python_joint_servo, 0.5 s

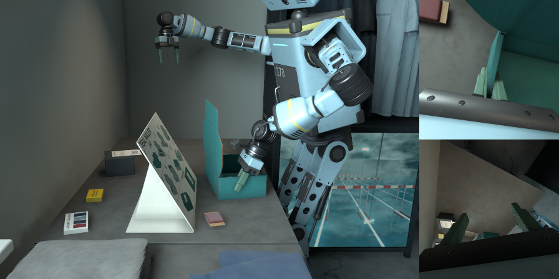R joints 111 44 -77 58 93 -109 78, 561 -398 412, -5 14 -99, -88 -47 -2, 85. L joints 60 75 -89 113 33 -43 65, 395 399 44, 44 0 -90, 1 -100 0, 9. Torso joints 493. Base. Camera 703 1601 540, -17 -95 -26, -99 17 1
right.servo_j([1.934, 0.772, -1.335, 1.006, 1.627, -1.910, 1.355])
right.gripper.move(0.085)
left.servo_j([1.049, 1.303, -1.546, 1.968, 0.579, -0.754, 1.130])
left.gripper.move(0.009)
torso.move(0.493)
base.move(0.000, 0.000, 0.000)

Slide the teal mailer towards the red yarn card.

right.servo_j([1.934, 0.771, -1.336, 1.006, 1.626, -1.911, 1.356])
left.servo_j([1.054, 1.343, -1.547, 1.886, 0.671, -0.653, 1.008])
left.gripper.move(0.034)
